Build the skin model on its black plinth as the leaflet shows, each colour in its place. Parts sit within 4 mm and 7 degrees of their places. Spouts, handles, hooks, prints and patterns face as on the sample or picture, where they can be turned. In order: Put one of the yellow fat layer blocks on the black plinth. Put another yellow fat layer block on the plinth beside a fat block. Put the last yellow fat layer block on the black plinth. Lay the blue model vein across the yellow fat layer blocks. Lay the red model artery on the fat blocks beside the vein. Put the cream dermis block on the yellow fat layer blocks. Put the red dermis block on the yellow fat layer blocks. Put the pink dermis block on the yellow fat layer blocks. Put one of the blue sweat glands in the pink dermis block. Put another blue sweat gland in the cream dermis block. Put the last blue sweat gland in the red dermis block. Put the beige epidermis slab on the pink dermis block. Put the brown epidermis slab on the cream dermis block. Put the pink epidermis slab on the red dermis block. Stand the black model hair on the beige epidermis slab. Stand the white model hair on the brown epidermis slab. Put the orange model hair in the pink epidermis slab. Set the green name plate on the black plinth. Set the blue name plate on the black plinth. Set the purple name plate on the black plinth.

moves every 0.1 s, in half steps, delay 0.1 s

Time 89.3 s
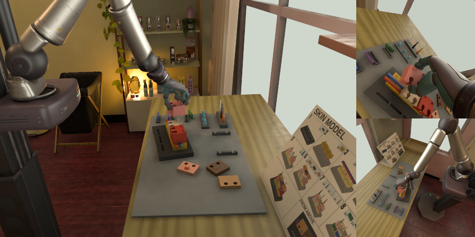C525 R493614523500600500593500536047t515516624i524578625m506578625r490543556l478542551e448486470

R474540517500534500500
R482548511498522501500
R491550504
R494540500
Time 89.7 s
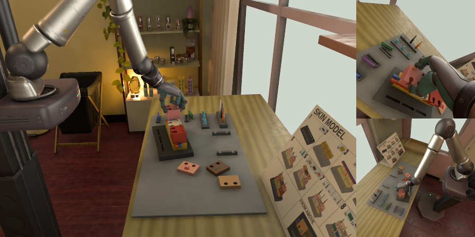C525 R490620525500600500598500522047t515516624i524578625m506578625r490543556l478542551e450490476

R498530499
hold
R498506499
hold
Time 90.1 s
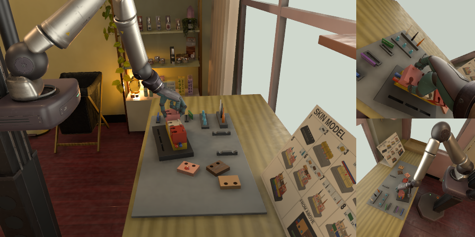C525 R490625526500600500598501520047t515516624i524578625m506578625r490543556l478542551e454494478

hold
hold
R499500496502502499500
R498502494502502501500
R498506494
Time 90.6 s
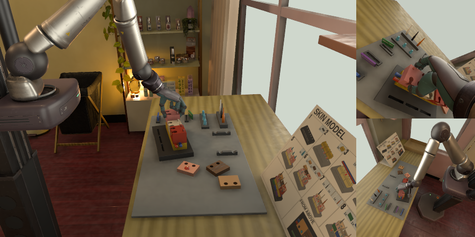C525 R489625525499600500598500520047t515516624i524578625m506578625r490543556l478542551e454495477

R499508496
R499510498
R498512499
R497512497
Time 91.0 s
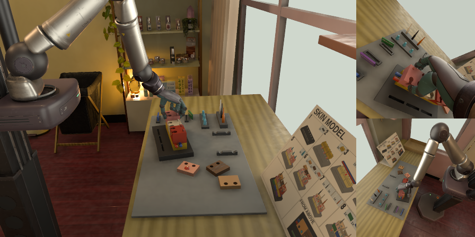C525 R490626525499600501598501520047t515516624i524578625m506578625r490543556l478542551e455496477

R497512497
R499512496
R499512498
hold
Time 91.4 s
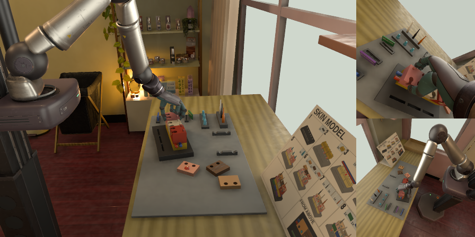C525 R489628525499600501598501520047t515515624i524578625m506578625r490543556l478542551e456498477

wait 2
Rt501524495i499488498m500490498
R497502497t500508500i499496500m500497500
R497500497t500499500i500501500m500501500
R497498497t500497500i500504500m500503500
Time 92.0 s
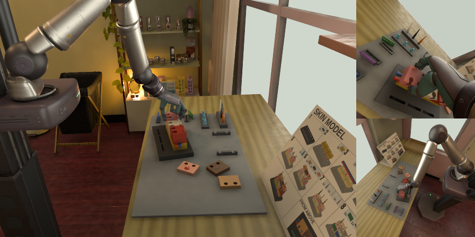C525 R490628525499600501598501520050t515513624i523578625m506578625r490543556l478542551e456498478

R497492497t500496500i500505500m500505500
R497480497t500493500i500508500m500509500r500498504l500498504
R498460499t500495500i500505500m500505500r500499504l500499503e481470491
R501446502500498500500t500498500r500498507l501498506
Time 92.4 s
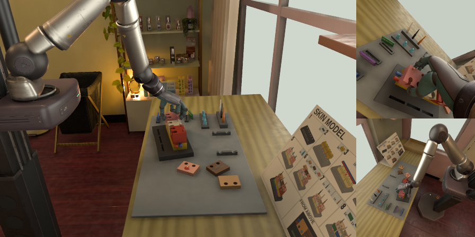C525 R490626525499600500598501520064t515507624i524585625m506586625r490541559l478540553e455496477

R510442514500494500500t500501500l500500503
R525448531499486498500r500500504l500500503
R545462552501478498500r500500502l500500502
R562478571501470496500t500506500i500493500m500494500r500500503l501499503
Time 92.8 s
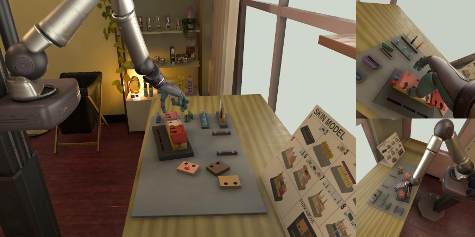C525 R492619528499600500597501524063t515508624i524586625m506586625r490541564l478540557e451491477

R576488586501464496500t500512500i500487500m500488500r500499502
R583496596501458496500t500512500i500488500m500488500
R585502596503458495500t500511500i500488500m500489500
R584506594503458495500t500510500i500490500m500489500e511552565
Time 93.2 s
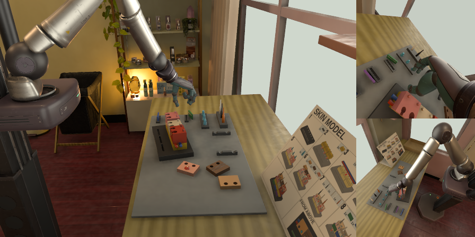C525 R504618541501600500591499542040t515519624i524573625m506574625r490540566l479539560e451493482

R579514589503462495500t500509500i500495500m500496500e521564550
R571524583503464495500t500503500i500496500m500496500e551586505
R566532578503466495500t500504500m500497500e575610464
R563544566503470495500t500505498i500496499m500496499r500500499l500500499e580628450
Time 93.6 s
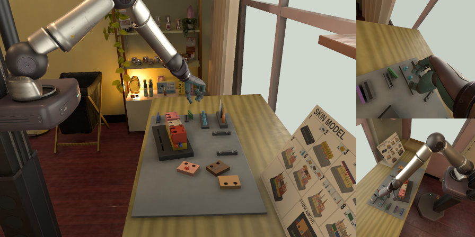C525 R517621558502600502578497562023t515527625i524565625m506566625r490540566l479539560e458507488

R556554556503474497500t500502500i500499500m500498500r499500500l501500500
R541556539503482497500t500506498i499497499m500498499r500500499l500500499
R524552523t500497501i500502501m500502501r500500501l500500501
R513540509501494498500t500504499i500498500m500498500r500500499l500500499
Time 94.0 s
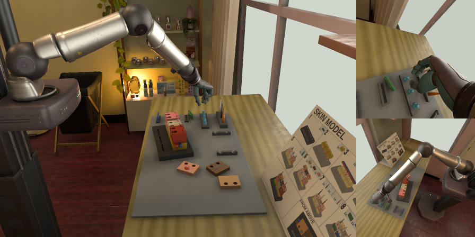C525 R525630565503600503571495571016t515532623i523563625m506563624r490540566l479539559e467526483

R503526503t500497501i500501501m500501501r500500501l500500501
R500514500
hold
hold
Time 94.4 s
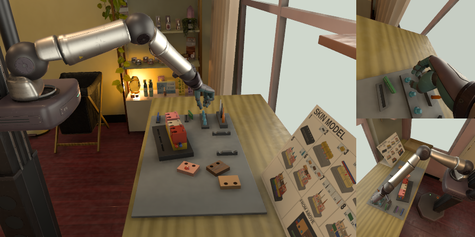C525 R526633566504600503570495572019t515530624i523564626m506564625r490540566l478539560e468530483

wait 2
R496506499
R496512499
R496524499502500501500
R498530499t500505500i500494500m500495500
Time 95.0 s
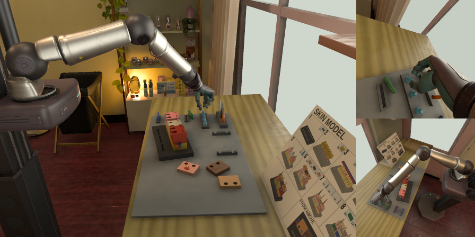C525 R526635566504600504570495572020t515529624i523564626m506564625r490540566l478539560e468531483

R498528499
R498522499500500500500i500493499m500495500
Rt500504500i500493499m500495500
Rt500504500i500494500m500495500
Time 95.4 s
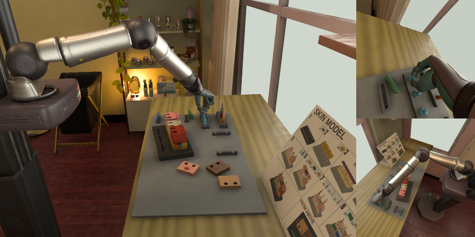C525 R526639566503600504570495572009t515534624i523557625m506559625r490540566l478539560e468534484

Rm500495500
Rt500502499i500499499m500499499
Rt500508497i499498498m500497497r500500498l500500498
Rt501513495i499496497m500495496r500500497l501500497
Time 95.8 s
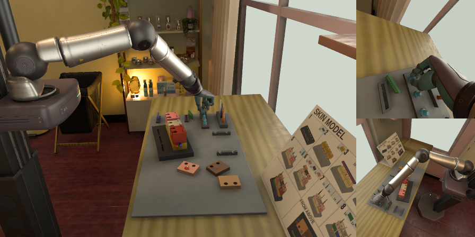C525 R525640566503600504570495572005t515535624i524553625m506557626r490540566l478539560e468534484

R498496499t501514495i499495498m500493497
R498488499t501512496i499494498r500500497l501501497
R498478499r500500497
R497468497r500500497l501500498
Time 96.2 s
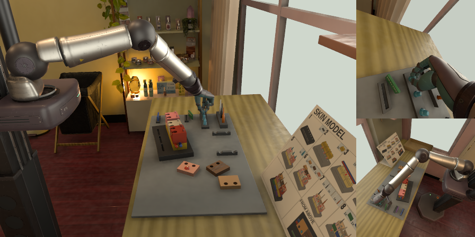C525 R525639566503600504570495572002t516538623i524553625m507557625r490540563l479540556e468534484

R491456496i499496498r500500497l500500498
R482444494500498500500e493452489
R463430493500494500500r500501497l500500498e488432487
R443422488500490500500e481414482
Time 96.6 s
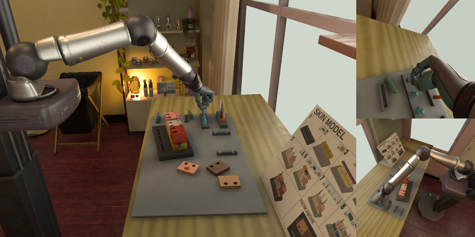C525 R524633566503600504569495572002t516538624i524552624m507557625r490540560l479540554e467527482

R420416480500484500500m499492496r500501498l500501498e473396476
R403416470500480500500e462386475
R392422458500478500500e454384473
R389434446500478500500r499501499l500501499e444386477
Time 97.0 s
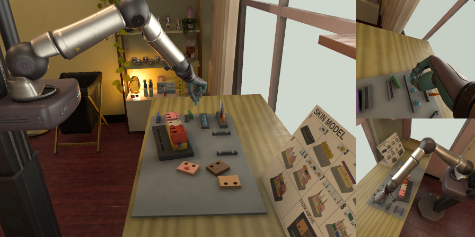C525 R513620563503600505563494577002t516538624i524552624m506557625r490541557l478541552e462509479

R394452435498478501500e429390506
R402468424499478502500e418398528
R413482413499478502500r500502499e427418521
R424492400501478502500e449438495
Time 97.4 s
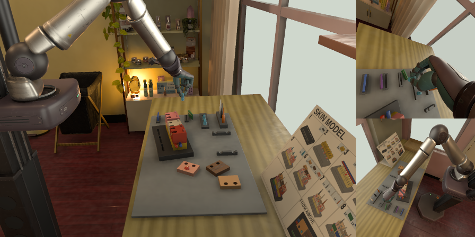C525 R499612555503600504554494584002t516538624i524552624m506557625r490542557l478542551e453495481

R440498388501478502500e472456464
R454500380500478500500e486468448
R467500382500478500500e496478437
R479500388500480500500e501484434
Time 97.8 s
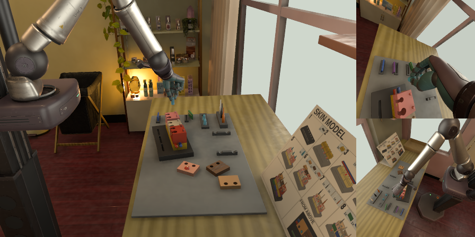C525 R489611539502600505544495590002t516538624i524552624m506557625r490543556l478542551e446486478

R487500404501482502500
R494502421500486500500
R496508445500490500500
R496516468
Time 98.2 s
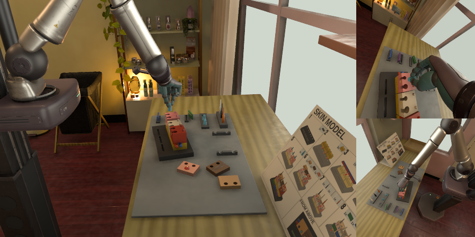C525 R487612522502600505534494594002t516538624i524552624m506557625r490543556l478542551e446484467

R498520484
R498518492
hold
hold
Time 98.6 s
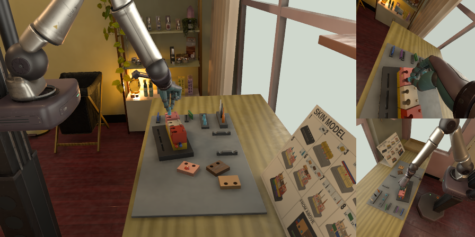C525 R487614520502600505533494594002t516538624i524552624m506557625r490543556l478542551e448486466

hold
hold
R498500499
R494502500499498496500
R492504500500498494500
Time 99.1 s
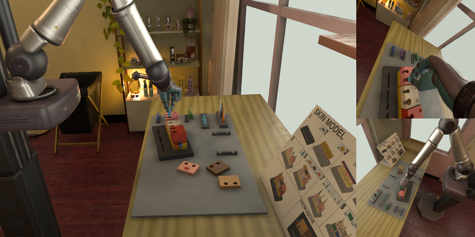C525 R486615520502600505532494594002t516538624i524552624m506557625r490543556l478542551e449486466

R492508500500498494500
R496510499
R498512499
R499512498
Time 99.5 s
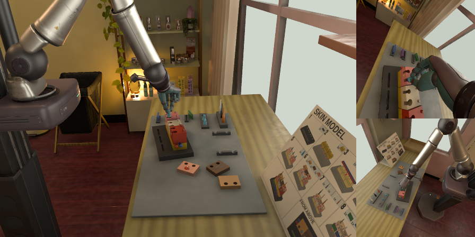C525 R486616520505600505531494595002t516538624i524552624m506557625r490543556l478542551e449487466

R497514497
R497514497
R497514497
R499512498
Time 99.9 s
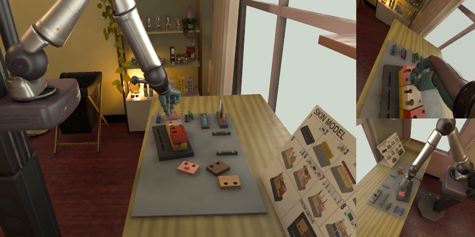C525 R486619520505600505531494595002t516538624i524552624m506557625r490543556l478542551e451489466

R499512498
R498514499
R498514499
R498512499
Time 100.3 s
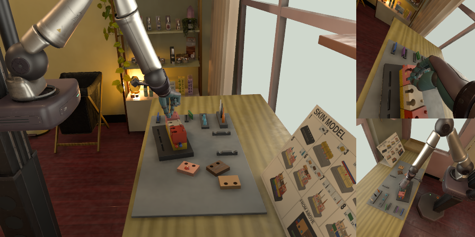C525 R486622520505600505531494595002t516538624i524552624m506557625r490543556l478542551e453491467

hold
hold
hold
Rt500509497i499498500m500493497
R498500499t500504499i500499500m500497499
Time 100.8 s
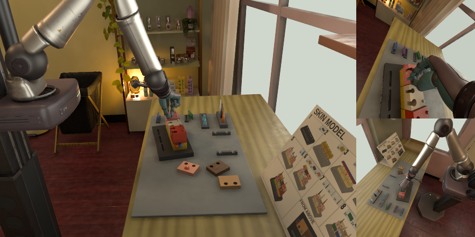C525 R486622520505600505531494595002t516538623i524552624m506557625r490543556l478542551e453491467

R498498499t500499500i500501500m500501500
R498498501t500497500i500502499m500503500
R498496501t500495500i500505500m500504500
R498494501t500489500i501511500m500509499r500498504l500499503
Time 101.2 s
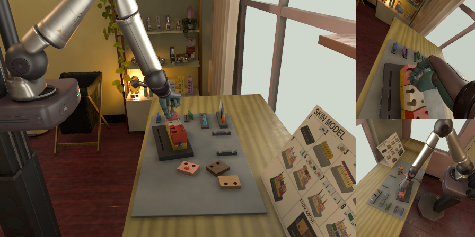C525 R486622520505600505531494595006t516536623i524554624m506559625r490543556l478542551e453491467

R498486501t499489501i500512501m500508500r500499503
R500478500t499494501i500508501m500505500r500498507l501498506
R505468505500502500500r500500504
R516462512500506500500t500501500r500500504l500500503
